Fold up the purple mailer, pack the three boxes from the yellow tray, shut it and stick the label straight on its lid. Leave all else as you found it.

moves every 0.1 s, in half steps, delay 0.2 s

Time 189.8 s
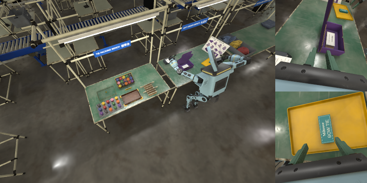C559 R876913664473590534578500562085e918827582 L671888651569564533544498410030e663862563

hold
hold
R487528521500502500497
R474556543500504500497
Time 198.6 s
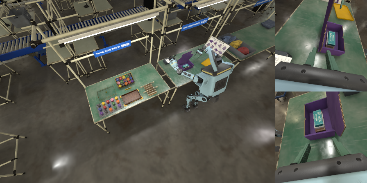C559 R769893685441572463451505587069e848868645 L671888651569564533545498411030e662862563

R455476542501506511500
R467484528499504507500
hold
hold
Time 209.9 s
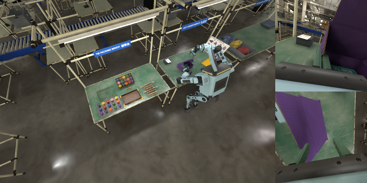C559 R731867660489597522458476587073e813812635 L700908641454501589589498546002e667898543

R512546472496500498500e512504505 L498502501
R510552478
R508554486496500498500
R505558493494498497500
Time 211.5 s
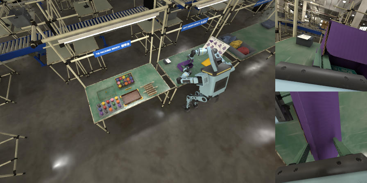C559 R732896658498600504456495590073e807828639 L700908641454501589589498546002e667898543

R499514505 L508512470
R499514505500500500500 L521518444e500514475
R499514505500500500500 L500510436e484502461
R498514504 L465498442498500501500e464482449
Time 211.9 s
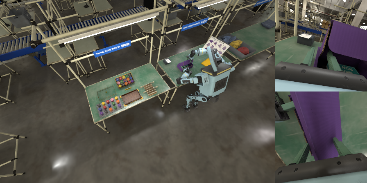C559 R731897658498600504456496590073e807829639 L700909639454502589589498546039e667899541

R501518497505500501497 L433490455479502507500e442452443
R506526490509500504509 L413484469458504515500e433424446
R507530484510498506500 L405480483446506522500e434408452
R507534484510498506500 L404488493442508524500e446406462
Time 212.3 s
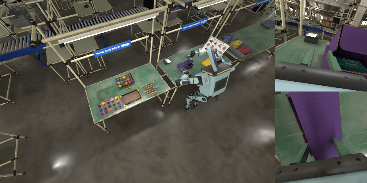C559 R731899658497600506457494590071e807830639 L695909626454507589589503546040e659895531

R508534486510500506500 L404492506440510525500
R508534486508500502500 L408496520442512524500
R511534482496500498500 L412500536444514527500
R511532480483500491500 L419504548447520528500
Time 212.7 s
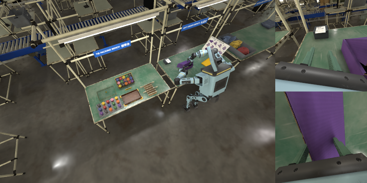C559 R733905655491598516457482588073e811828640 L672906625456538581587538530040e647876523

R514534476473500485500 L430506563451526530500e499456542
R514532476471498485500 L440506573456530532500e505460557
R510532481475498489500 L451506583463536532500e512466565
R507530489 L462506591469542534500e518472568
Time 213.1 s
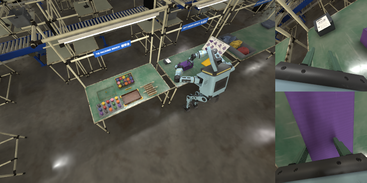C559 R735910651497600506456493590075e810831641 L655907636457556571578562497040e645864527

R506530490489500493500 L474502595473548534500
R505528493 L487502595478552533500
R503522494490500494507 L499498588481556531500
L509494576485554529500
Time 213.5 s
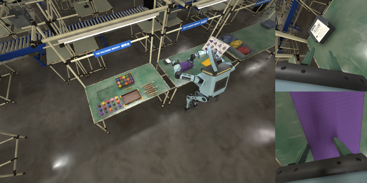C559 R736913650499600501456499590074e809835641 L647908655465562570554574461040e649858542

R502508499 L508492546492534518500
L504500516497514506500
hold
hold
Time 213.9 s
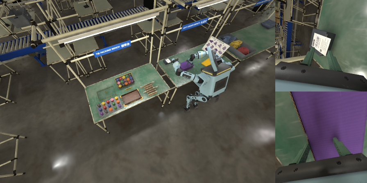C559 R736915649500600498456502590073e809836641 L647906668477564573526577441040e654853553

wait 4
L501502502
hold
hold
hold
R503474510496498500467e509484500 L498518508
R504442523494500506500 L495536519
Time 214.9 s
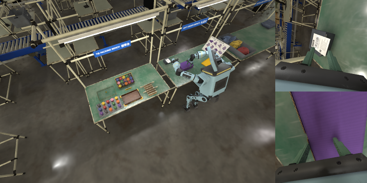C559 R736915649500600498456502590073e809837641 L648907668477564573526577441040e654854554

R506428547495500515500 L493544525e521518529
R510438561493500520500 L493538527e525516532
R512440569492500523500 L493538527e528520533
R509444564493500520500 L493534527e528520533
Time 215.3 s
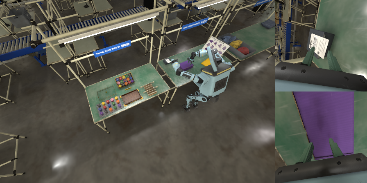C559 R736905654495600495456502590041e813833642 L647913672478564573526576441040e657856557

R505466541495500512500 L494520517
hold
hold
L500500500
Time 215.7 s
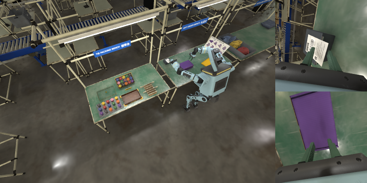C559 R739894667482598491456500590040e820832644 L645919677478564573526576441040e662860563

hold
hold
hold
R500500500
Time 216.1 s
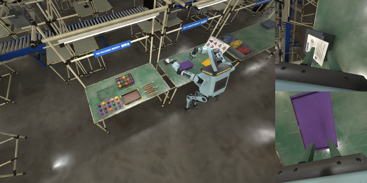C559 R738894667482598491456500590040e820832644 L645919677477564573526577441040e662860564

hold
hold
hold
L500500500500500500460
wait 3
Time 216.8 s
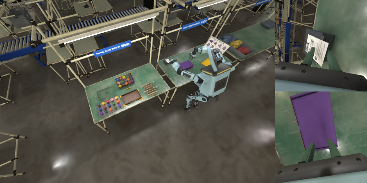C559 R738894667482598491456500590040e820832644 L645919677477564573526577441032e662860564

hold
R498506504
hold
hold
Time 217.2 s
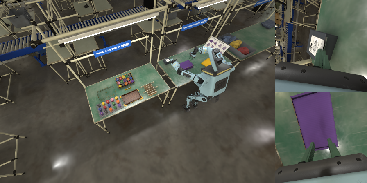C559 R739894666481598491456500590040e820832644 L645916677477562575525578443000e662859563

hold
L499528498
L499514498
L497490502
L496464505
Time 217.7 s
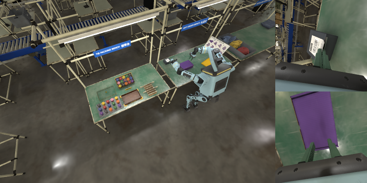C559 R739894666481598491456500590040e820833644 L645916677477561575525579443000e662859563

L497440506
L498436508
L499440507
L515446498505504501500
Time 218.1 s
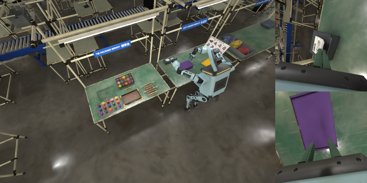C559 R738894667482598491456500590040e820832644 L645909678477564574526577441000e661855563

L549458481518510504500
L577470470524514505500
L596478466524512505500
L601484468521508504500
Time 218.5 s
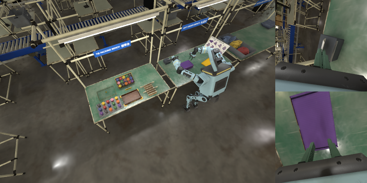C559 R739894667482598491456500590040e820832644 L649898677479560578523580445000e658851559

L604490468516502504500
L601492468513498506500e501524497
L602496465510498506500
L601498463508496502500
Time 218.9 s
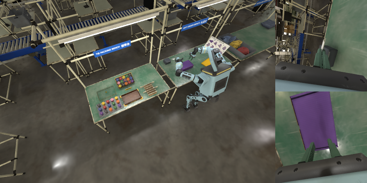C559 R739894667482598491456500590040e820832644 L670894670482547587517588456000e653856552

L597502461505494501500
L600504457504492502500
L599504455502492503500
L599506455502492503500e539518544
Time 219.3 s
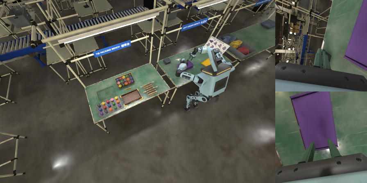C559 R738894667482598491456500590040e820832644 L692893662478540589516591462000e656861554

L598506454502492503500e546518548
L595506453501492502500e552522551
L593508449501490502500e560526553
L583506455501492502500e560522549
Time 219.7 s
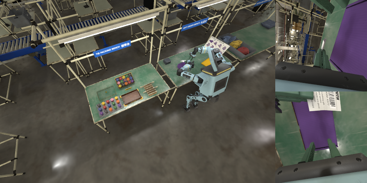C559 R738894667481598491456500590040e820832644 L713893653472538588516592465000e664866563

L549504472
L514504492498498501500
L498500501
hold
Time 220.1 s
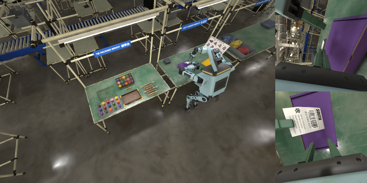C559 R739894667482598491456500590040e820832644 L730895644468537587516593466000e674870572

hold
R500500500501500502486 L492510514500504500500
R497502499501506502500 L484522525500506500500
R492506502499528510500 L480528530500508500500
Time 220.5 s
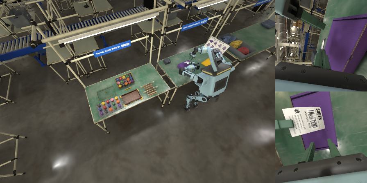C559 R739894667482598491456500590040e820832644 L730895644467538587516593466000e675870573

R484512504497552520500e533500506 L484528528500508500500
R481516506497566527500e538494506 L494532510
R478516506497566527500 L503536494
R473518501497560523500 L506542483
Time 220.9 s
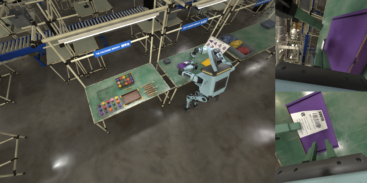C559 R737895667473596495475498597026e824833645 L726900649472538588515593465000e672871570

R463518496497550520500 L505540485
R444528483500530512500 L505542485
R430536471e434510489 L505538488e504516495
R443550473500502500500e437520490 L501524495
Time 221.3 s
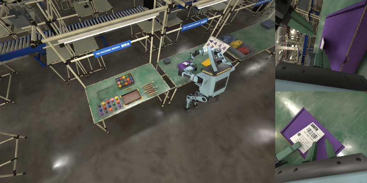C559 R731899668457590508518499598026e827831645 L727908647472538588514593465000e673876568

R466558485e462528494
R490556494e481530499
R497540499e491522500
R501520502
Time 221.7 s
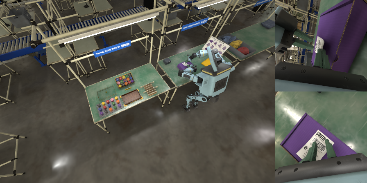C559 R720907663456589511523500597026e816836644 L728913645472538588515593465000e673878568

R501516502 L502498499
hold
hold
L502496499502500499513
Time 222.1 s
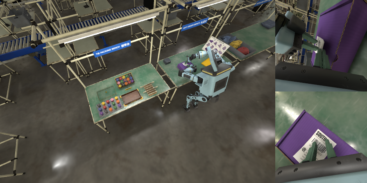C559 R719913662455589511523500597026e815838644 L728914646472538588515592465000e673878568

L502492499
hold
L503496494500502500500
L506496478
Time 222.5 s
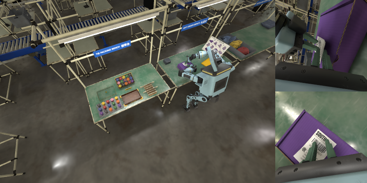C559 R719913663455589510523500597026e815838644 L728913646472537588515593465013e673878568

R502508499 L512496461
R508492486 L516498452
R514472469 L509496451499500498500e496504493
R522468450 L477488456490502487500e462484469
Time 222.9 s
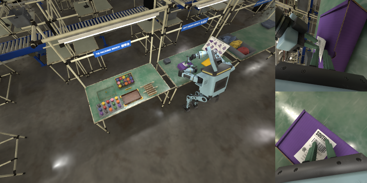C559 R719913662455589511523500597026e815838644 L730912641473537589515593465013e673879567

R528484440 L442478462482504473500e424464435
R521508456 L421474467478504466500e409452414
R509520479 L419472468478504466500e414446402
R504526491 L421472467478506466500e425444393
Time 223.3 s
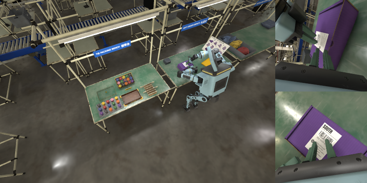C559 R723909653455589511523500597026e819831644 L725909631478546586523588459013e665876560

R503524494 L423470466478506466500e437442389
R502518496 L424472463476506465500e448440389
L424470463476504465500e461440391
L424470463477504464500
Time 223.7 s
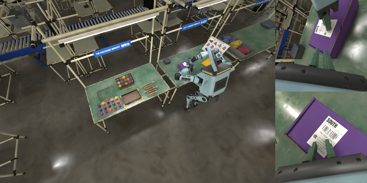C559 R725913650456589511523500597026e819831644 L710904625492561579540574446013e648865537

L430470466479506468500
L456482479487504477500
hold
L500502500
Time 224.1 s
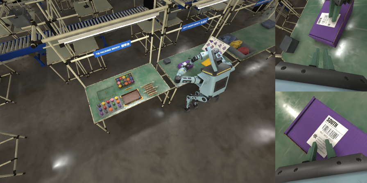C559 R725914650455589511523499597026e819831644 L692897616514573567555550434013e642854515

hold
R498506501
R490506522
R477506545
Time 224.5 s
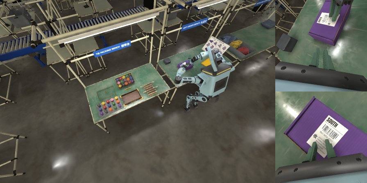C559 R725914650455589511523499597026e819831644 L690896615517574565557546432013e642853513

R471506558
R472506560e476530498
R472506560e472530495
R477500557e475528496
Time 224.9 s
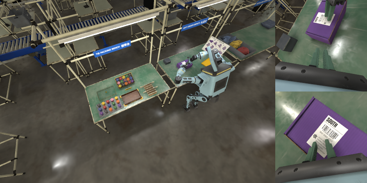C559 R722913655455589511523500597026e817836644 L690896615517574565557546432013e642853513

R500468541e501500502
R527434524e533466506
R557416518e563450510
R576426517e579456510
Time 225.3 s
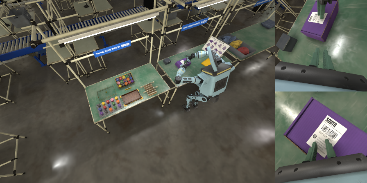C559 R718912668456589510523500597026e813839643 L690896615517574565557546432013e642853513

R584432519e587462508
R577438518e581466500
R550464511
R518486504
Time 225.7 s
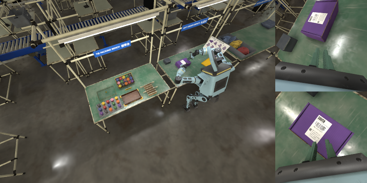C559 R732895671455589511523499597026e829829645 L690896615517574565557547432013e642853513

hold
hold
hold
hold
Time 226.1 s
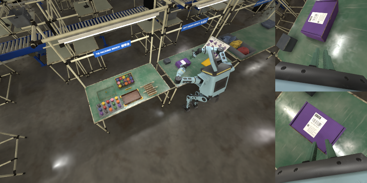C559 R739890673455589511523500597026e836827645 L690896615517574565557546432013e642853513

R540514502497504495540 L478488473501504497540
R584528505496506489540 L455476450501508495540
R604534505495508487540e567498496 L446470437502506492540
R601532504495508487534 L449472435502504492538
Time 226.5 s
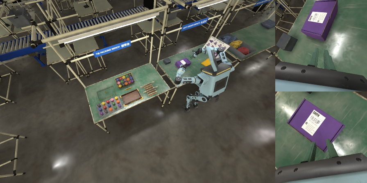C559 R744892674458590510525500597039e838827645 L687894612519574565557546431024e642853510

R601534507495508487500 L446476434501502490500
R599532508495506487500 L446480434499498489500
R601534507494506485500e560508489 L448482433496494489500
R601534504494508485500e558504485 L451484429494490490500
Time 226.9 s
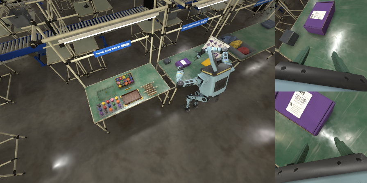C559 R766899675467594509530501595080e853828644 L675888598525571566558543431070e645850489

R600532505495508487500e557506483 L450484427490482490500
R600534505494508485500 L450486425485476490500
R600530505495508487500e559528482 L450482425481470490500e532498443
R601532507495508487500 L452484424477466492500
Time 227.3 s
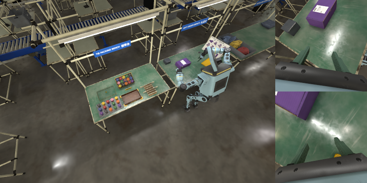C559 R788906676477597507535502593080e865830641 L664885582524573564568534436070e651847472

R601534507495506487500 L451482426472462495500
R600532505497506486500e552528478 L450480427465460499500
R600532505497508486500e547530478 L445476428461462504500
R598532506495508487500 L442472430459464509500
